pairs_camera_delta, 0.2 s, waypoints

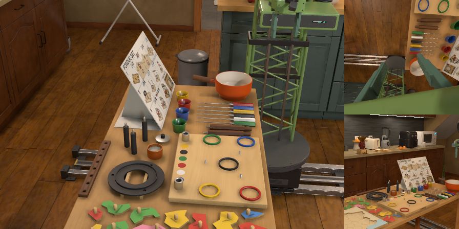R 416 -297 1605, 0 87 49, -98 10 -18, 76. Base. Camera 885, 0 -87 -49

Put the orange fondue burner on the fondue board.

position x=-1 y=+0 z=+0 rotation rx=+0.0 ry=+0.1 rz=-0.1 | base forward=+0 left=-10 turn_left=-4.0
